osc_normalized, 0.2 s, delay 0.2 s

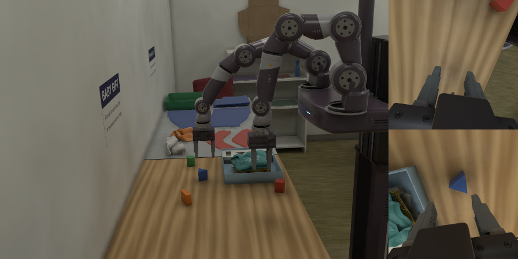R 535 -183 116, 0 0 -100, 100 -4 0, 63. L 329 124 182, 0 -1 -100, -100 1 0, 43. Base. Camera 521 1456 734, 3 -96 -29, -100 -2 -5

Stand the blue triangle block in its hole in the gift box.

[0.013, 0.016, -0.065, 0.000, 0.000, 0.000, -0.33, -0.063, 0.204, 0.007, 0.009, -0.003, -0.001, 0.09, 0.000, 0.000, 0.000]
